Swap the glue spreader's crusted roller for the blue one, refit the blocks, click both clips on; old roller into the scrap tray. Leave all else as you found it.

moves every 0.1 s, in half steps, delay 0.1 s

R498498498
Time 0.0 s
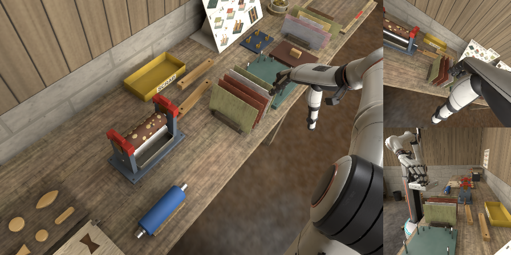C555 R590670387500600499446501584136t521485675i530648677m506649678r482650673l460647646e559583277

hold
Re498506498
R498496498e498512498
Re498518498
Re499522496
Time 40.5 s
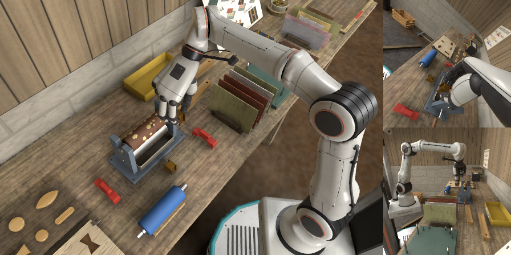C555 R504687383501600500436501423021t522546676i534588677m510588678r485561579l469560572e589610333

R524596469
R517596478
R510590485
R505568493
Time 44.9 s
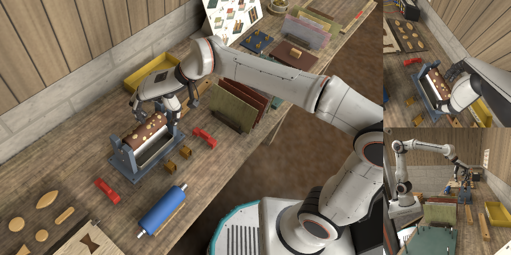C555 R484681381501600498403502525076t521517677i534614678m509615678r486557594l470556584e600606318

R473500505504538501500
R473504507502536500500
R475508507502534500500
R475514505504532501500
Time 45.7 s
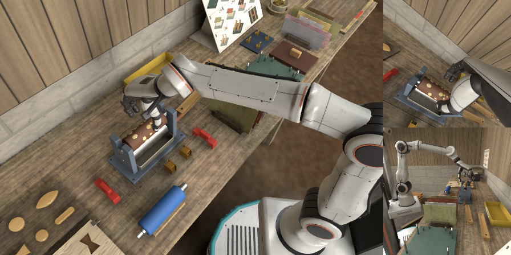C555 R474685383501600499423501564076t522517677i534614678m509615678r486557594l470556584e594607319

hold
R500498498500500500500
hold
R502500500
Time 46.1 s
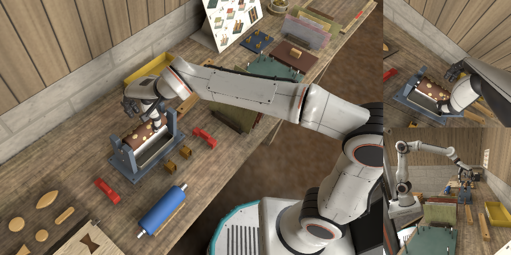C555 R474686383501600500423501564076t522517677i534614678m509615678r486557594l470556584e594607319

hold
hold
R502528498t500504500i500497500m500497500
R502556498498500500500t500505500i499498500m500498500
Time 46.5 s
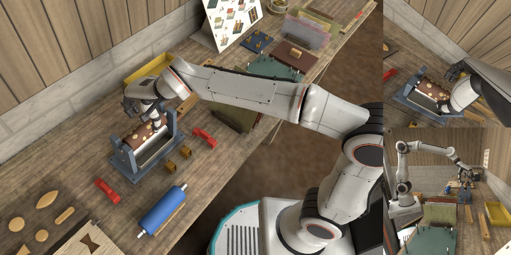C555 R474686383501600500423501564076t521518677i534614678m509615678r486557594l470556584e594607319

R502566498t500514498i499494499m500494498r500501497l501500498
R502554498500500502500t500504500i500495500m500496500r500501500l500500501
R502534498t500503500i500495500m500496500r500500501
R502516498t500502500i500495500m500496501
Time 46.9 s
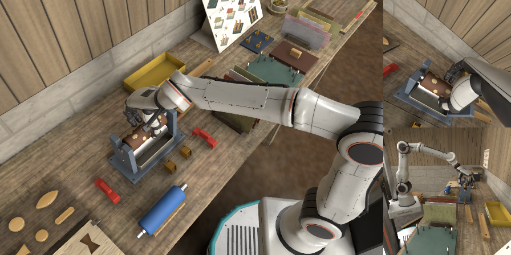C555 R474700383501600499423501564061t522527676i534608678m509609678r486557593l470556584e592607321

R502504500i500495500m500495500
Rt500503500i500499500m500495500
Rt500503500m500501500
Rt500503500i500501500m500501500
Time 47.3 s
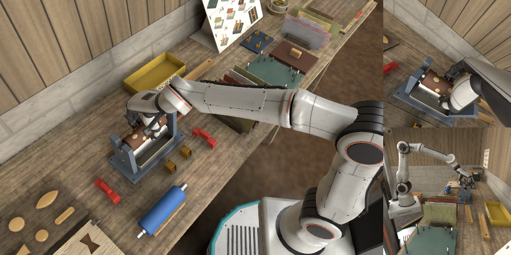C555 R474701383500600499423501564054t522530676i534606678m509605678r486557594l469556585e591607321

Rt500501500i500498500m500498500
Rt500511498i499492499m500491498r500500497l501500497
Rt501521495i499486497m500487496r500500496l501501496
Rt502526494i499485497m500485496r500500496
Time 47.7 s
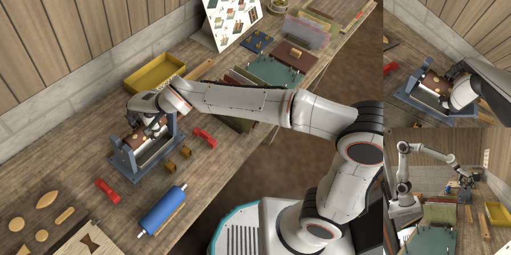C555 R474701383501600499423501564051t522532676i533605678m509605678r486557592l470556583e591607321

Rr500500496l501501496
Rt502526493i498485497m499485496r500500496
R502494498r500501496l501501497
R502474498r500501496l500501497
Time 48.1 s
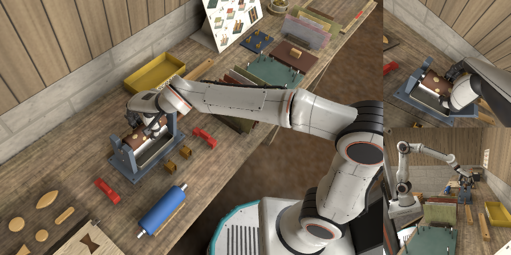C555 R474701383501600499423501564050t522533676i533604678m509604678r486557587l470557578e591607321

R502448498
R502422498i499485497r500501496l500501497
R502412500500500502500
R502422514r499501497l500501497
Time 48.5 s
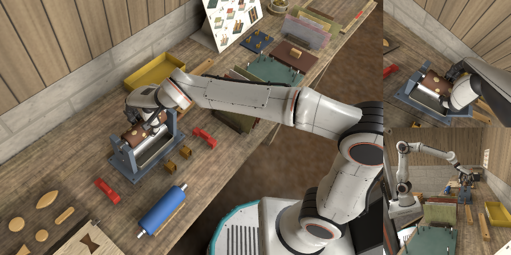C555 R474691383501600499423501564050t521533676i533604678m509604678r486558582l469559575e594607319

R502436534
R502452565r499502498
R502468589502500502500
R505486603
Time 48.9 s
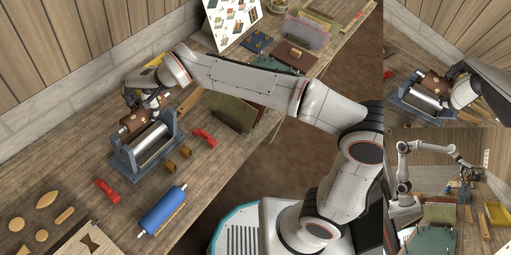C555 R474679393500600499423501564050t522532676i534603678m509603678r485560580l469560573e590608323

R505502601502500502500
R503510603504500503500
R503512601
R505516600503502504500
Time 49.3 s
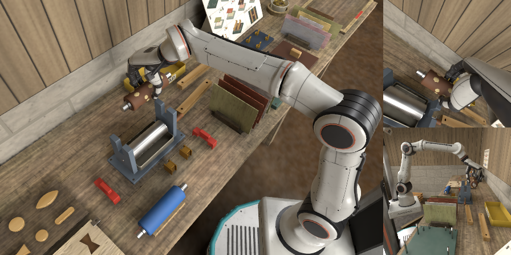C555 R474681416500600499423500564050t522532676i534603678m509603678r485560580l469560572e582612334

R505518598
R503522597505502505500
R503526599
R504528595
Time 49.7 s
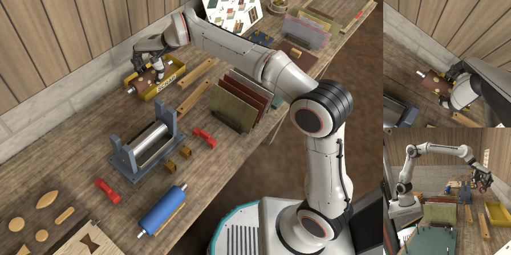C555 R475688438498600500423498564050t522532676i534603678m509603678r485560580l469560572e575618347

R504530593505500505500
R502536591
R503542587
R502546579504502503500
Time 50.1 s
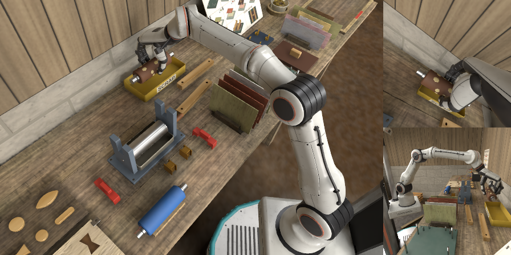C555 R475697459497600501423497564050t522532676i534603678m509603678r485560580l469560572e570629361

R502546565503502504500
R501540538
R500528516
R500510502
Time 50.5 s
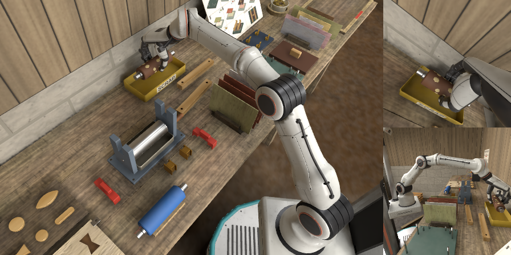C555 R475708471496600502424496564050t522532676i534603678m509603678r485560580l469560572e567637369

hold
hold
R503492496502500500500
R502492498
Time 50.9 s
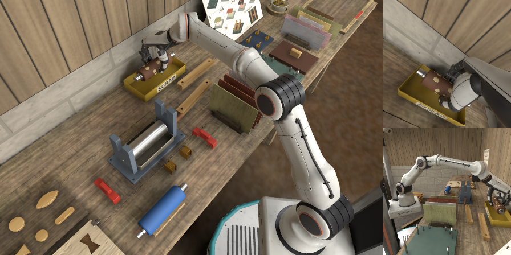C555 R475709471495600503424495565050t522532676i534603678m509603678r485560580l469560572e567637368

R502502500
R503522504502500502500
R505540507502498502500
R504542503
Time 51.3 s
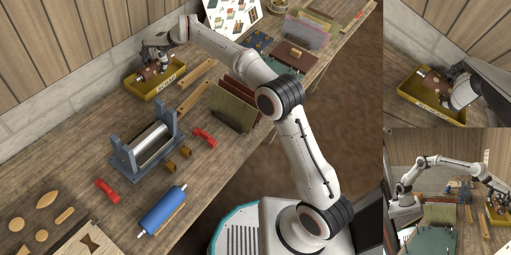C555 R475714472495600504424494564050t522532676i534603678m509603678r485560580l469560572e567638369

R502534498
R503518496
R502510498t501514497i499493499m500493498
R502506498t500501500i500500501m500499500
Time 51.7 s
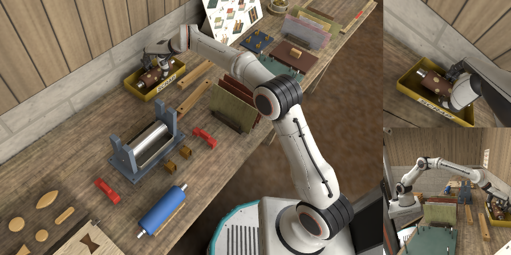C555 R476721473494600504423493564050t522532676i534603678m509603678r485560580l469560572e567639370

R502504498t500499500i500501500m500501500
Rt500499500i500502500m500502500
Rt500499500i500502500m500503500
R502498498t500499500i500503500m500504500
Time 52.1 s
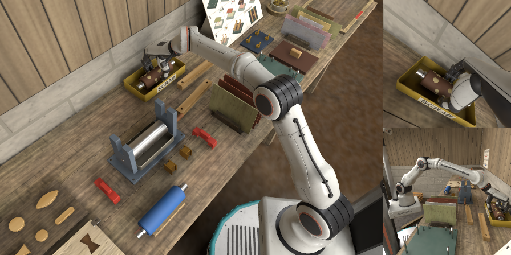C555 R476722473494600504423493564054t522529676i534605678m509603678r485560580l469560572e567639370

R500494498t500498499i500501499m500505500
R500490498m500506500
R500490498
Rm500504500r501500500l499500500
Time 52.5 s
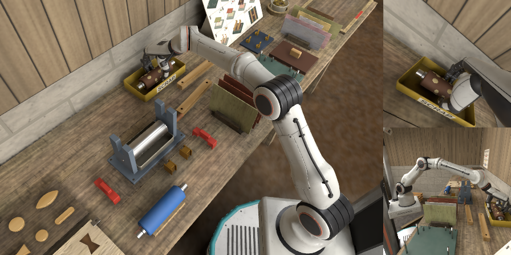C555 R476721473494600504423493564059t522527676i534606677m509608678r485560580l469560572e567639370

Rt500499501i500500501m500499501r501500504l500497503
Rr501500505l500497504
Rm500498500r500500504l501498503
Rm500498500r499499503l501500502
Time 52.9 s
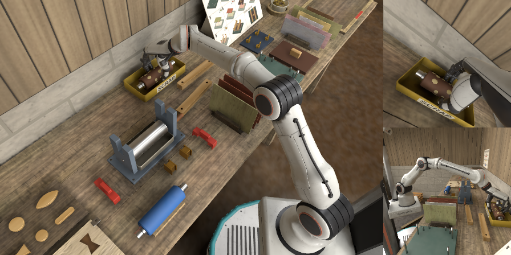C555 R475721473494600504423493564060t522526676i534607678m509608678r487560584l468557576e567639370

Rl501500502
R503498496m500499500r499499501
Rr500499501
Rm500501500
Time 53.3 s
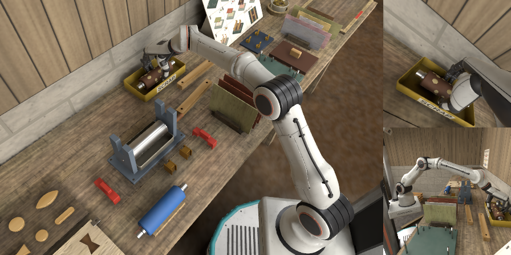C555 R476721473494600504423493564059t522527677i534606678m509607678r486558587l469557578e567639370

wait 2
R503464496t500494500i500505500m500505500r500499502l501500502
R503428496t500489500i500509500m500508500r500500503l501499503
R504398488t500491500r500499504l501498504
R505398474t500497500r500500503l501499503
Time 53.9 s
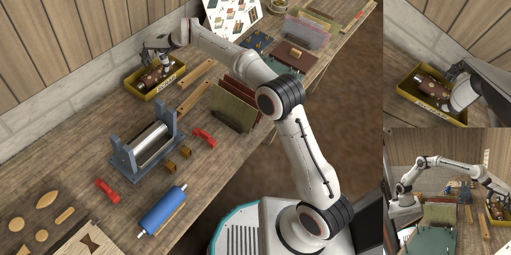C555 R476708472494600504423493564076t521517677i534614678m509615678r486557590l470555581e568636368

R506402454r500500503l501500503
R509414435498500498500r500500503
R509430414
R511446403l500500501
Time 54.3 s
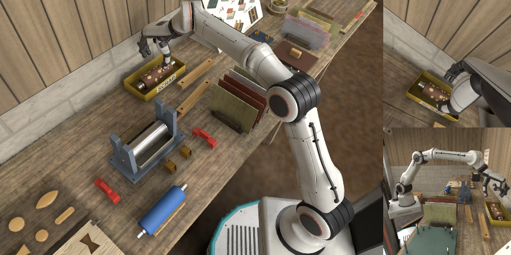C555 R477690459494600504424493564076t521518677i534615678m509615678r486557594l470555584e573624357

R512460397498500498500
R512470393
R513480389497498496500
R512486391
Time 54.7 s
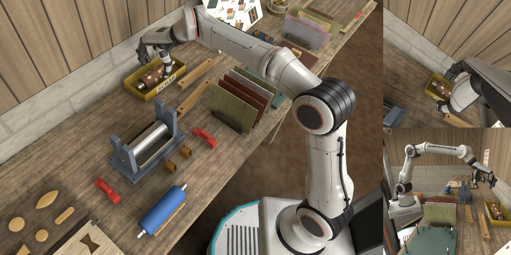C555 R480683436495600504424493564076t521518677i534615678m509615678r486557594l470555585e582613340

R513492389
R513496389496500497500
R513502389
R513506389495500495500
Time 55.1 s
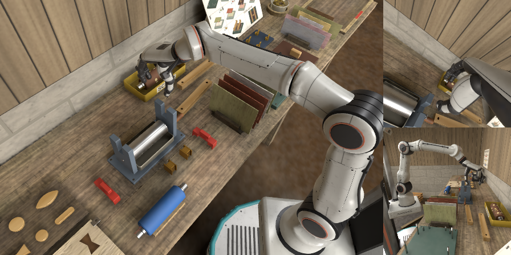C555 R482682412495600503424494564076t521518677i534615678m509615678r486557594l470555585e592607325

R512510391
R510512390
R510514390
R513516389496498497500
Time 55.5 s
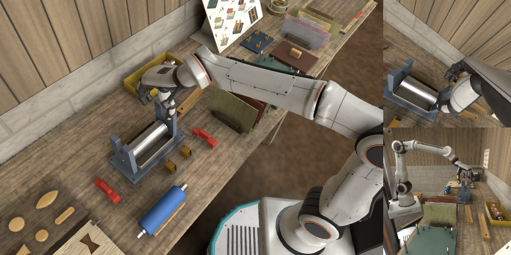C555 R485684388497600503424496565076t521518677i534615678m509615678r486557594l470555585e603605315

R512520391
R510524390496500497500
R510526392495500495500
R512528393
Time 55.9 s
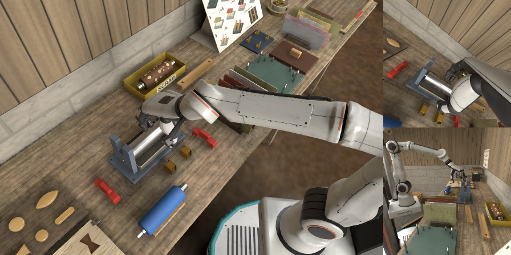C555 R487689364498600502424497565076t521518677i534615678m509615678r486557594l470555585e613606310

R512530393
R512532395
R510536396496498497500
R509540398
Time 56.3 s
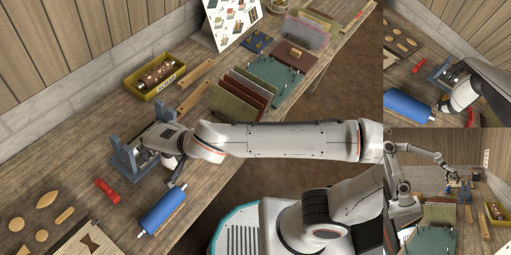C555 R490695342499600501424498564076t521518677i534615678m509615678r486557594l470555585e619606311

R509546404494500497500
R509548418
R507544444
R504534468
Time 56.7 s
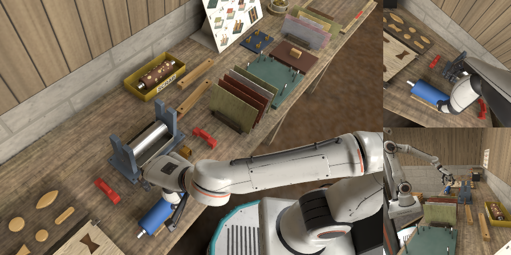C555 R492705324499600500424499565076t521518677i534615678m509615678r486557594l470555585e618606314

R502520488
hold
hold
hold
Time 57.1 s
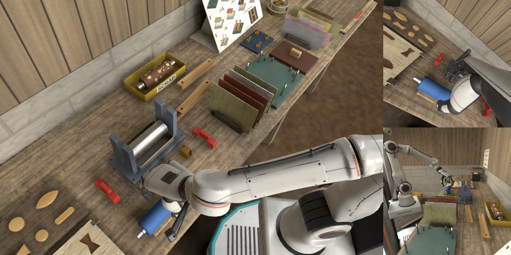C555 R492708322500600499424500565076t521518677i534615678m509615678r486557594l470555585e617606314

hold
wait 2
R499500504
hold
hold
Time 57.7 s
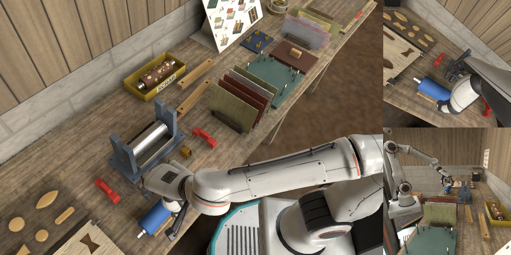C555 R492708323500600499424501564076t521518677i534615678m509615678r486557594l470555585e617606314

hold
R500528500t500505500i500495500m500495500
R500556498500500498500
R500566498t500501500i500499500m500499500
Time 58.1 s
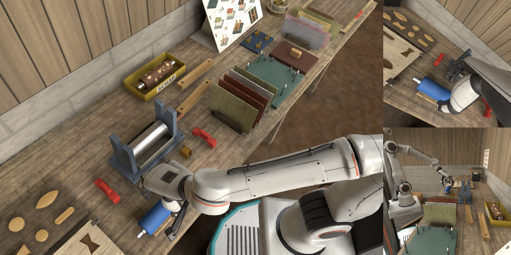C555 R492712323500600499424501564071t522520677i534612678m509612678r486557594l470555585e614606313

R500556500t500507499i500497499m500497499r500500498l500501498
R502536500t500501500i500497500m500497500r500500499l500501500
R502516500t500504500i500495500m500495500r500500501
R500504500t500503500i500495500m500495500r500500501l501500501
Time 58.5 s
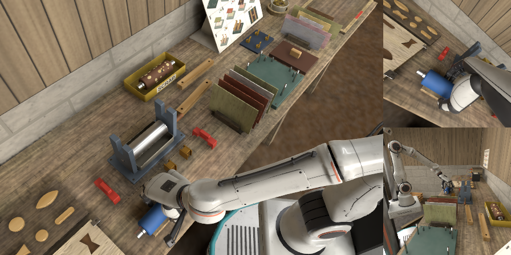C555 R491722322501600499424501564063t522524676i533609678m509609678r486557593l470556584e609605313

Rt500504500i500495500m500495500
Rt500503500i500495500m500495500
Rt500503500i500495500m501500500
Rt500503500i500495500m500500499
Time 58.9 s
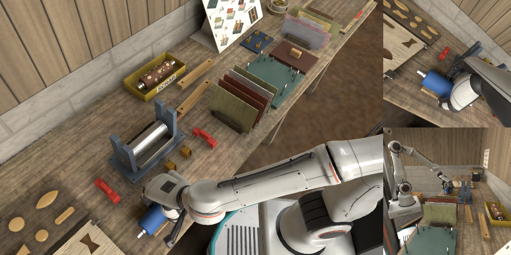C555 R491723322501600499424501564054t522528676i534602678m509605679r486557594l470556585e609605313

Ri500498500m500496499
Rt501514498i499493498m500491498r500500497l500500497
Rt501524495i499487497m500486496r500500496l500500496
Rt502527493i498486496m499484495r500500496l501500496
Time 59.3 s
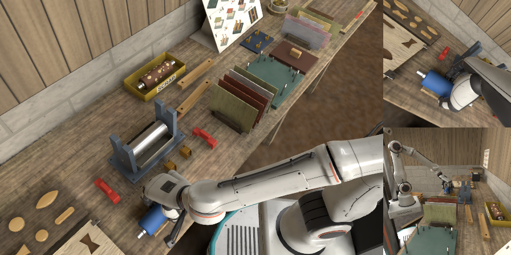C555 R491723322501600499424501565051t522531676i534602678m509605678r486557592l470556583e609605313

Ri498484496m499483495r500500496l501501496
R504496501t502525494i498483496r500500496
R503472504r500501496l500501497
R501444510r500501496l500501497
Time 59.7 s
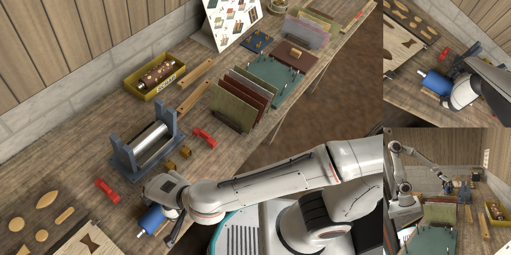C555 R491722323501600499424501564048t522533676i534602678m509604678r486557587l470557578e610605313

R492418529500498500500
R485408551m500487496r499501496l500501497
R481412566500500498500
R480420572502500498500r500501497l500501497
